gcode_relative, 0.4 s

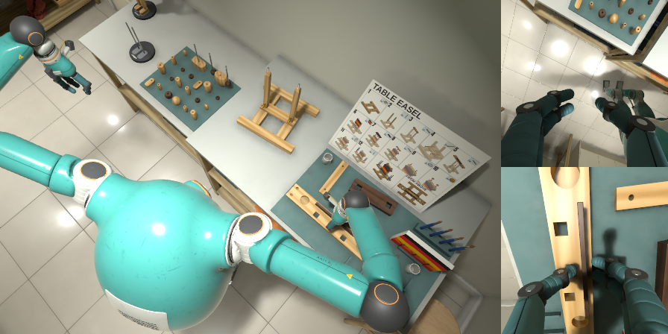R 261 -475 45, 1 -1 -100, 91 -41 2, 21, tips 0 -19 146, 12 18 147, -12 18 147. L 341 441 302, 0 0 -100, 0 -100 0, 30, tips 0 25 146, 12 -23 147, -12 -23 147. Base. Camera -25 -278 1102, 33 13 -93, 32 -95 -2

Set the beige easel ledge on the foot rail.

T1 G91 G1 X0.0 Y0.0 Z0.0 A0.0 B0.0 C0.0 S3.7
T1 M100 (thumb) 0.0 4.5 0.0
T1 M100 (index) 0.0 -5.2 0.1
T1 M100 (middle) 0.0 -3.8 0.1
T2 G91 G1 X0.0 Y0.0 Z0.0 A0.0 B0.0 C0.0 S30.3
